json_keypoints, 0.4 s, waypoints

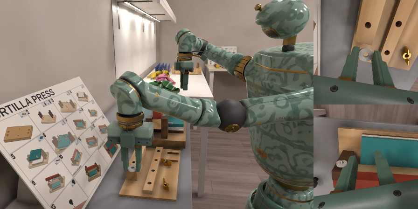R 394 -279 180, 1 0 -100, 0 100 0, 30. L 667 157 67, 0 -2 -100, -95 30 -1, 23. Base. Camera 694 689 397, -17 -94 -29, -98 18 -1
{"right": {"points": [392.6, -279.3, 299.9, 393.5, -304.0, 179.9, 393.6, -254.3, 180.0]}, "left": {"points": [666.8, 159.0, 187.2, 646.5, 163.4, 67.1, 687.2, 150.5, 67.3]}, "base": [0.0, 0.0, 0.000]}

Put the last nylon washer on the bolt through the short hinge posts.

{"right": {"points": [392.7, -279.3, 299.7, 393.6, -304.0, 179.7, 393.7, -254.3, 179.8]}, "left": {"points": [666.9, 158.3, 223.6, 657.4, 160.4, 103.6, 676.8, 154.2, 103.7]}, "base": [-0.1, 0.0, 0.001]}
